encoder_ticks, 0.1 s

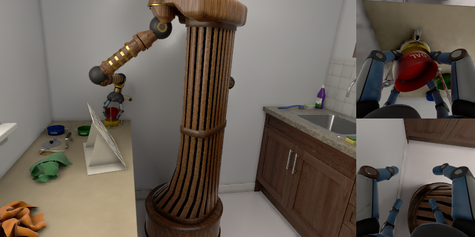R joints -55 -41 5 96 4 -90 -48, 40 -340 651, -37 -42 -83, -20 91 -37, 126, tips 0 -73 179, 73 0 179, 0 73 179, -73 0 179. L joints 45 53 -108 102 37 -89 69, 600 155 890, 16 19 -97, -98 -3 -17, 103, tips 0 60 178, 52 2 177, 1 -62 178, -63 -2 179. Torso joints 541. Base. Camera -817 1411 1447, 52 -80 -30, -83 -55 5
1426,1582,2103,3142,2090,1029,1498,126,0,-73,179,73,0,179,0,73,179,-73,0,179,2562,2651,817,3212,2464,1031,2833,103,0,60,178,52,2,177,1,-62,178,-63,-2,179,541,0,0,2048

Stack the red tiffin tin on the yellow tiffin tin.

1426,1583,2103,3140,2090,1030,1498,126,0,-73,179,72,0,179,0,73,179,-73,0,179,2559,2644,809,3195,2456,1046,2831,88,0,52,177,55,1,178,-5,-49,176,-49,-2,176,542,0,0,2048
